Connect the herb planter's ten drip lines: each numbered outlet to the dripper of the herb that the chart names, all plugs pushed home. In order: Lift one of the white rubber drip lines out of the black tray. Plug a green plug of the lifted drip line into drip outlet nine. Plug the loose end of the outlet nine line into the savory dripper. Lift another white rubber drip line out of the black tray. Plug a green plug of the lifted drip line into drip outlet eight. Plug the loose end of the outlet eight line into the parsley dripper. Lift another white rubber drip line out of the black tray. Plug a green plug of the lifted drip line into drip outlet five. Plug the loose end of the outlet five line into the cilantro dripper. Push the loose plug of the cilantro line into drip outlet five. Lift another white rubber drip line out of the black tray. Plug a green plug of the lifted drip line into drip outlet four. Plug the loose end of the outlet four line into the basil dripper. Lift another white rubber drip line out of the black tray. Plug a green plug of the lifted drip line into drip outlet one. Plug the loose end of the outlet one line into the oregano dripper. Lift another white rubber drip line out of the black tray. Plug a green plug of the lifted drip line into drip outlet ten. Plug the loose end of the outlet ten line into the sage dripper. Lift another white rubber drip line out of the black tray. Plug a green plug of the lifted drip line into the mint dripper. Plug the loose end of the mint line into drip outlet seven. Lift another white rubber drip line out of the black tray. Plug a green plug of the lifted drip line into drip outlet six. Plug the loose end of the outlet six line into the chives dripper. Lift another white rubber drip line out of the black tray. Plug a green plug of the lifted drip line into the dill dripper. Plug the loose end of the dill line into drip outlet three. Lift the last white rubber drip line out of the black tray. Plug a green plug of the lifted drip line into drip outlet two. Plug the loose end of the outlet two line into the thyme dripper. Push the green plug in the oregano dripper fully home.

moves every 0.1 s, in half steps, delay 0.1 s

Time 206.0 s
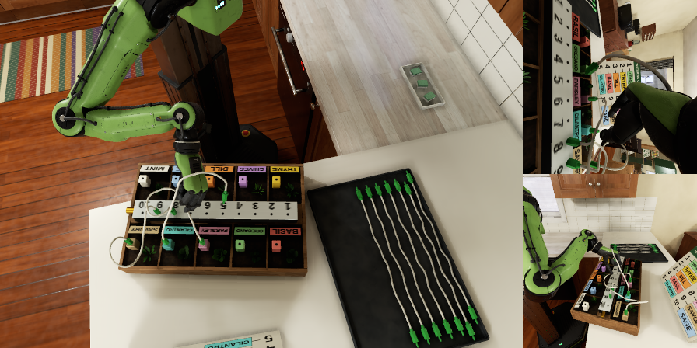C565 R449702331447574459559498419016t515525625i515569625m506543574r490540566e387673376

hold
hold
hold
hold
hold
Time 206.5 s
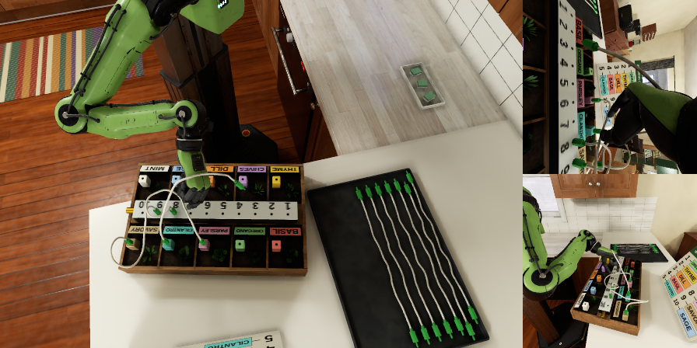C565 R448704329448575459559498419016t515525624i515569625m506543574r490540567e386673376

hold
hold
hold
hold
hold
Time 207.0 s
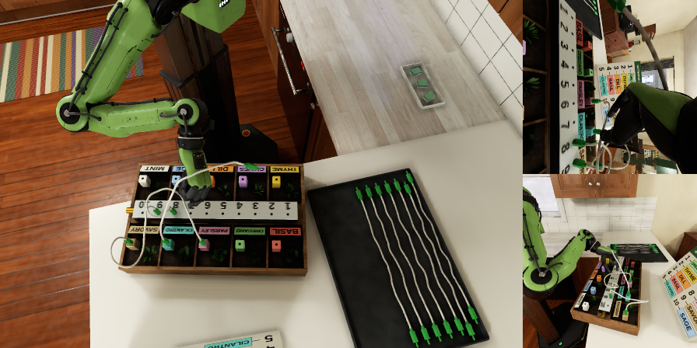C565 R449704330448575459559498420016t515525624i515569625m506543574r490540567e386673376

hold
hold
hold
hold
hold
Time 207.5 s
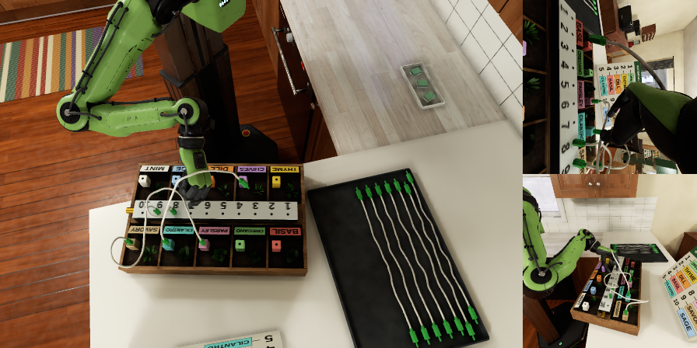C565 R449704330448575459559498420016t515525624i515569625m506543574r490540567e386673376

hold
hold
hold
hold
hold
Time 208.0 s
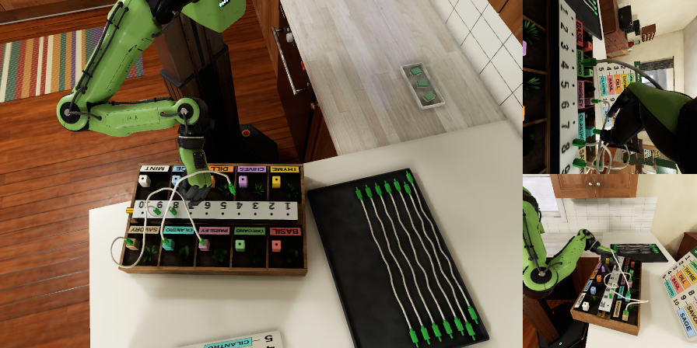C565 R449704330448575459559498420016t515525624i515569625m506543574r490540567e386673376

hold
hold
hold
hold
hold
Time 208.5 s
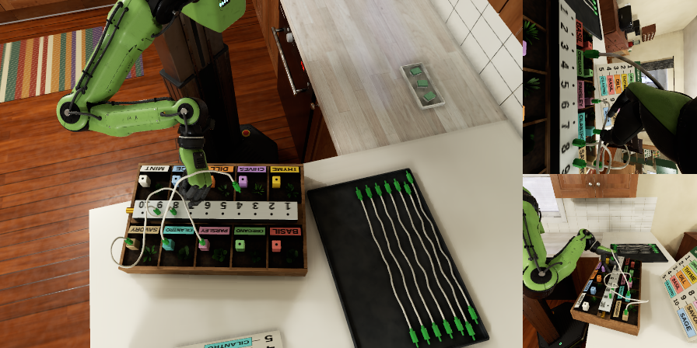C565 R449703330448575459559498420016t515525624i515569625m506543574r490540567e386673376

hold
hold
hold
hold
hold
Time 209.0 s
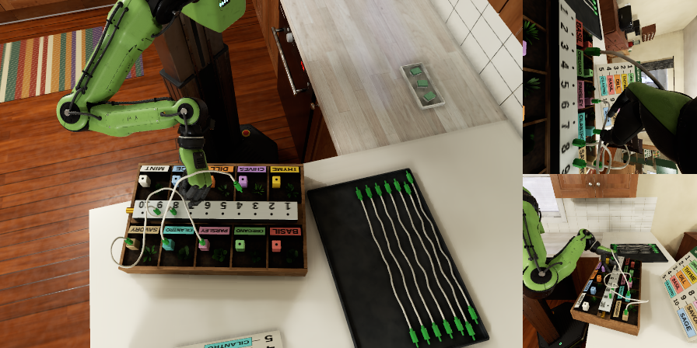C565 R449703330448575459559498420016t515525624i515569625m506543574r490540567e386673376

hold
R510504496500494500500
R520506492500486500500
R528508489500480500500
R530508489498478498500
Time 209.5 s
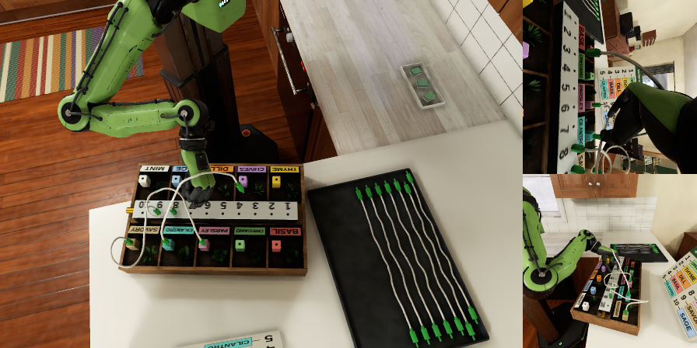C565 R453705328451575455566498425016t515525624i515569625m506543574r490540567e387674377

R530508489498476498500
R528508491498476498500
R530506491498476498500
R530506491496476498500
R532506493496476498500
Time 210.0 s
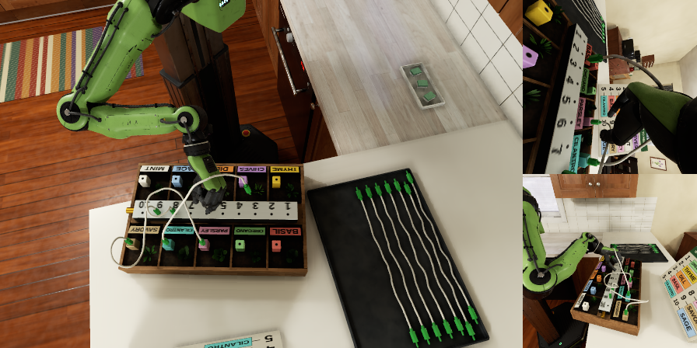C565 R461707325463574444580495441016t515525624i515569625m506543574r490540567e386673377

R532506495496476498500
R532504495496474498500
R530504495494474498500
R530504497494476498500
R530504499494476496500
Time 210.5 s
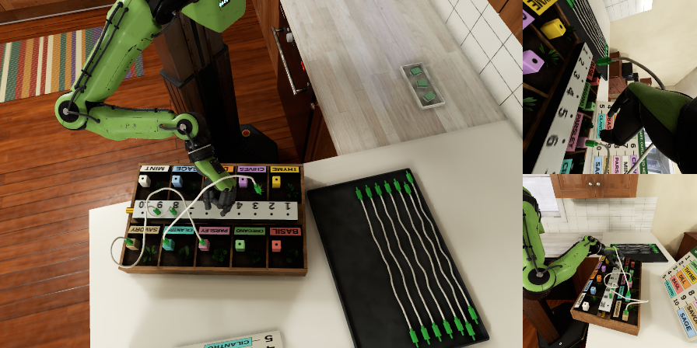C565 R469708323478571434591492460016t515525624i515569625m506543574r490540567e385673378

R526502499496480496500
R518500502496484498500
R512500502498490500500
R508500500498494500500
hold
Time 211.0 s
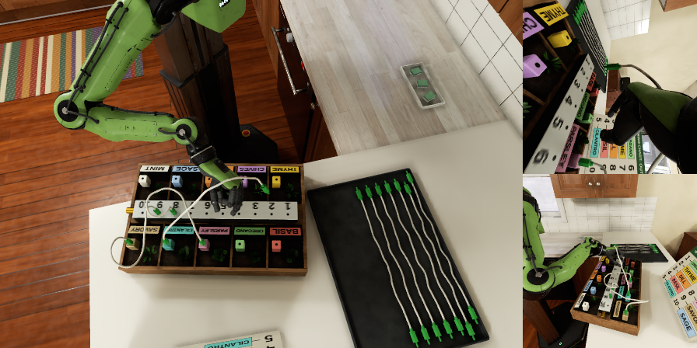C565 R474708323488569429596489473016t515525624i515569625m506543574r490540567e385673378

hold
hold
hold
hold
hold
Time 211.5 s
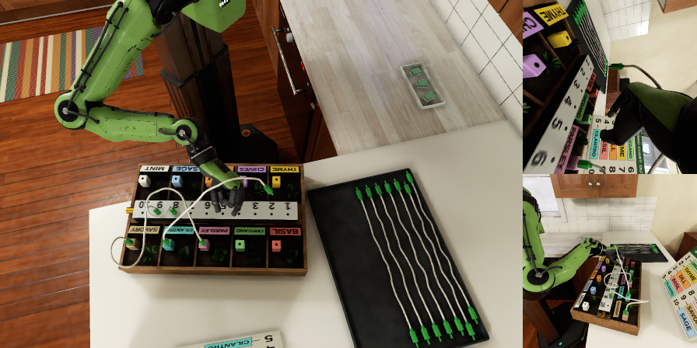C565 R474708323488569429596489473016t515525624i515569625m506543574r490540567e385673378

hold
hold
hold
hold
hold
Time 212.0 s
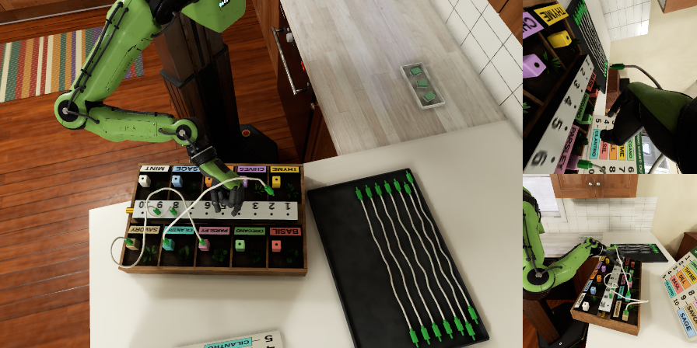C565 R474708323488569429596489473016t515525624i515569625m506543574r490540567e385673378

hold
hold
R506510496498494500500
R510522490496488500500
R512528486494486500500
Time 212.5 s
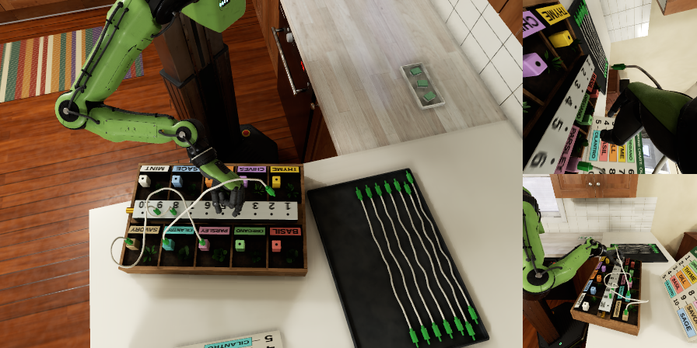C565 R475711322491568428597489477016t515525624i515569625m506543574r490540567e385674379

R512528484494486500500
R512528486492486500500
R510530486492486500500
R510532488492484498500
R508530490492486498500
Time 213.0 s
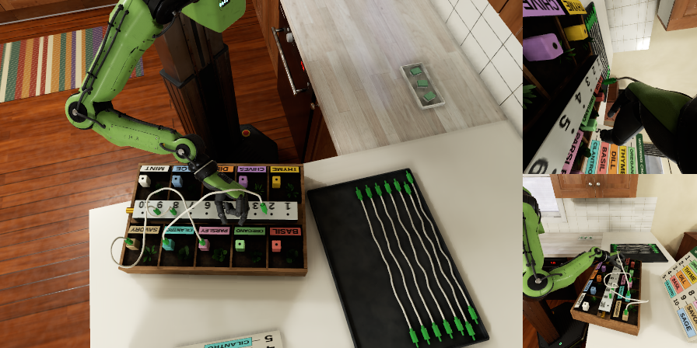C565 R479718317501563423599487491016t515525624i515569625m506543574r490540567e387680384

R506524492492488500500
R504516494494492500500
R502510498
hold
hold
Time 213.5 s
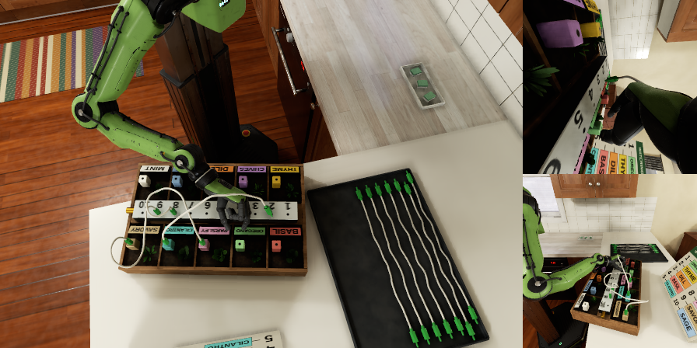C565 R480722316506560420599487497016t515525624i515569625m506543574r490540567e388684386

hold
hold
hold
hold
R500500514500496500500
R503502526500492500500
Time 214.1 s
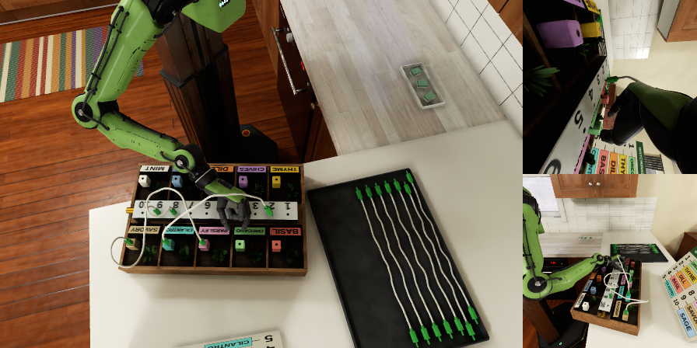C565 R480722316506560420599487498016t515525624i515569625m506543574r490540567e387683386

R503502532500490500500
R503502534500490500500
R503502534500490502500
R503500534500492502500
R501500534502492502500
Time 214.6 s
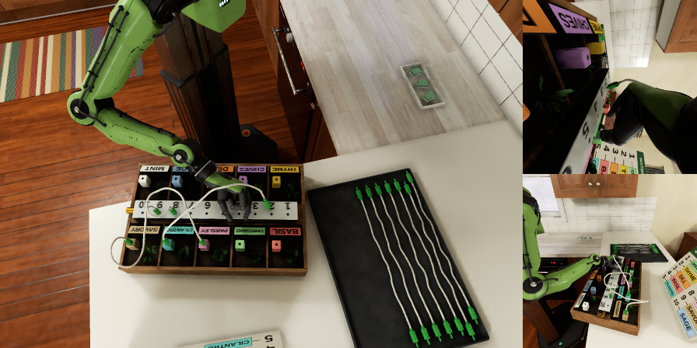C565 R481723325513560421599487506016t515525624i515569625m506543574r490540567e384682389

R501500534502492500500
R501500532502492500500
R501500532500494502500
R503500532500494502500
R503500528
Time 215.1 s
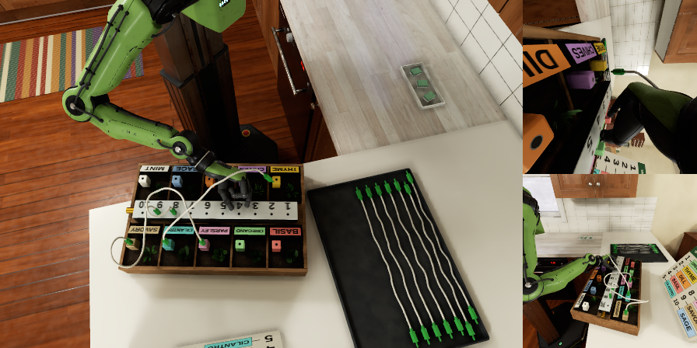C565 R481723333517561423599488513016t515525624i515569625m506543574r490540567e382681391

R500498518500496500500
hold
hold
hold
R500500500
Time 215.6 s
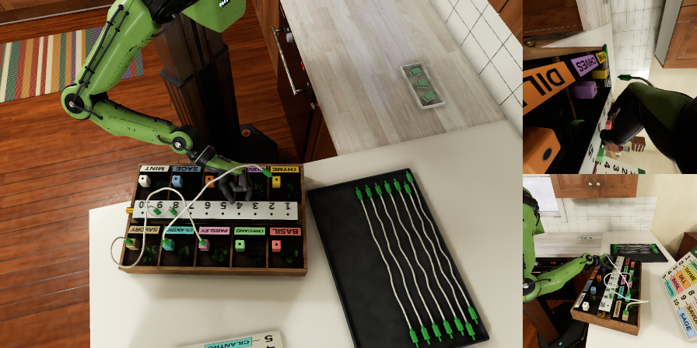C565 R482723336519561423598489515016t515525624i515569625m506543574r490540567e381680392

hold
hold
hold
hold
R500500502
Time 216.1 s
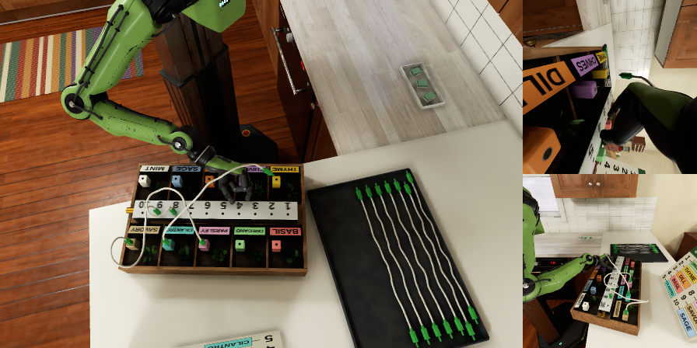C565 R482723336519561423598489515016t515525624i515569625m506543574r490540567e381680392

R504500512500496498500
R506500522498490496500
R509500530496484492500
R509500534496482492500
R507500538496482490500
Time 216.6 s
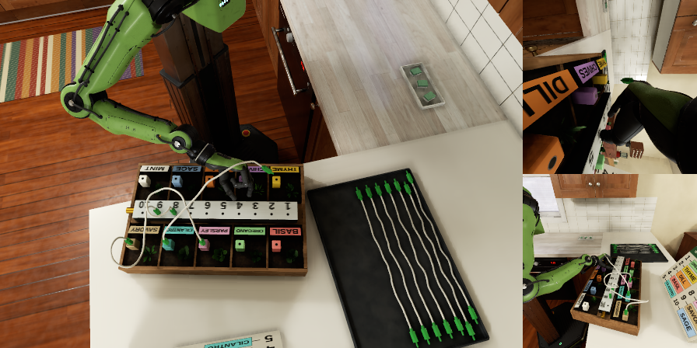C565 R483723341528559424596485523016t515525624i515569625m506543574r490540567e380680394

R507498538496484490500
R505500538496486490500
R505500538496488490500
R503500538496490488500
R503500538496492488500
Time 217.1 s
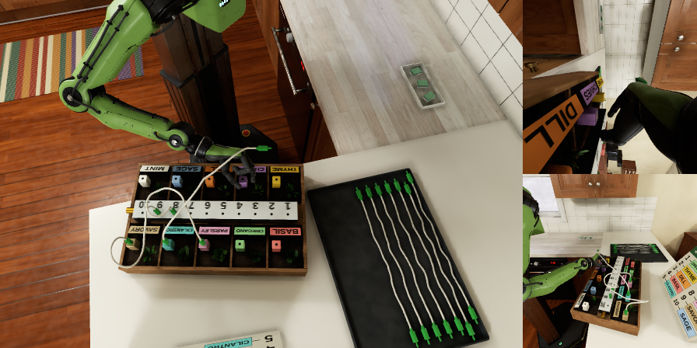C565 R486723351542553426591478536016t515525624i515569625m506543574r490540567e378681401

R503500538494496488500
R503500538494498488500
R503498534496498488500
R501498526496498490500
R500500514
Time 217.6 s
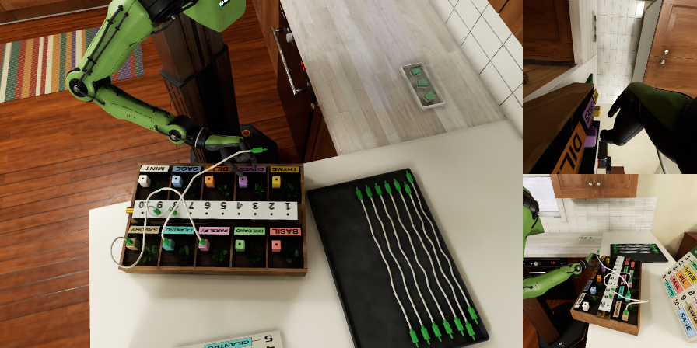C565 R487722360550544425587470540016t515525624i515569625m506543574r490540567e378685414

hold
hold
hold
hold
hold
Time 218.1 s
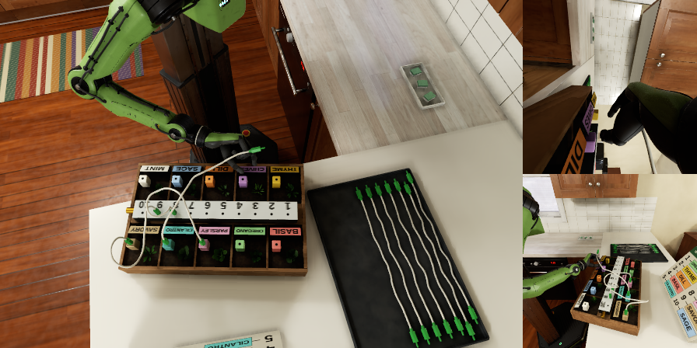C565 R487722361551543425586469541016t515525624i515569625m506543574r490540567e378685414

hold
hold
R494502512500498498500
R489504526500496496500
R485504534498496494500
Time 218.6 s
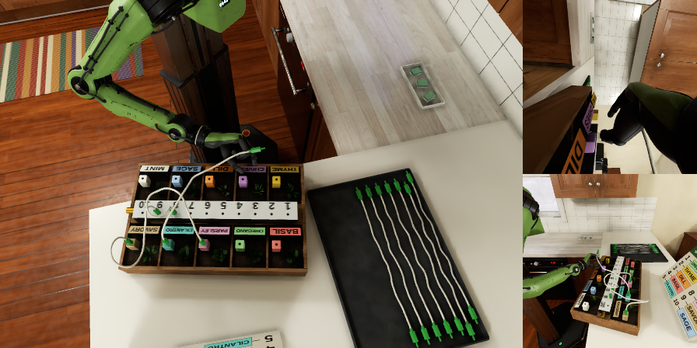C565 R486722363552542426585469542016t515525624i515569625m506543574r490540567e377685416

R483502534498498494500
R483504532498498496500
R483506530498498496500
R483510528498502494500
R483514526498508494500
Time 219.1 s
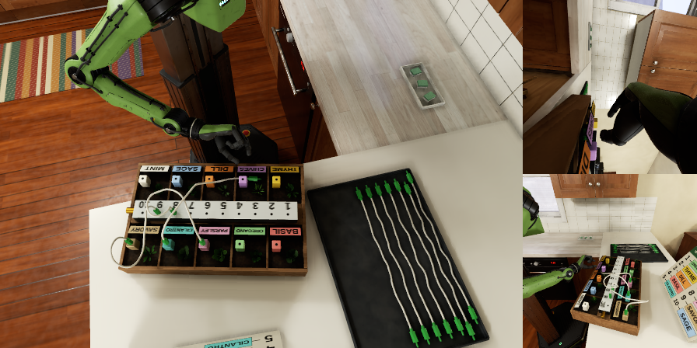C565 R482724372555538426583466544016t515525624i515569625m506543574r490540567e374683425

R483518524498512494500
R485522522498514496500
R486528516500516498500
R488532512500516498500
R490534506500514500500
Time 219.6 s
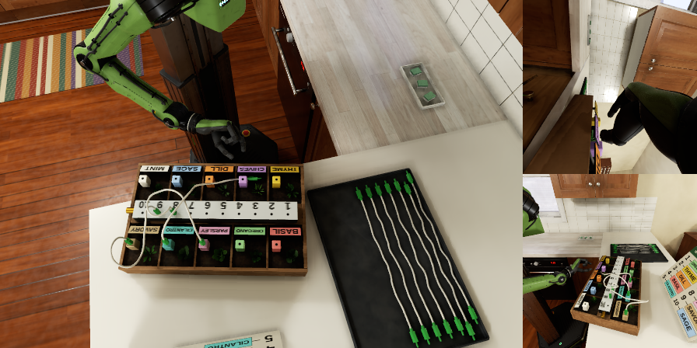C565 R477729377547535419586463534016t515525624i515569625m506543574r490540567e379686441

R492534504500512500500
R494534504500510500500
R496534504500510500500
R498530506500510500500
R498528506500508500500
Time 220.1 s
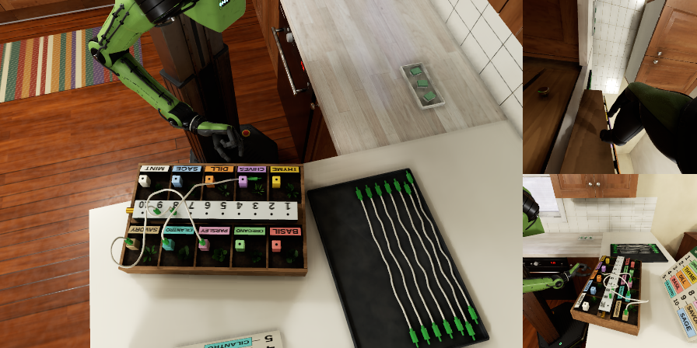C565 R475738378539535414589463525016t515525624i515569625m506543574r490540567e386690449

R500516504502506500500
hold
R500500500
hold
hold
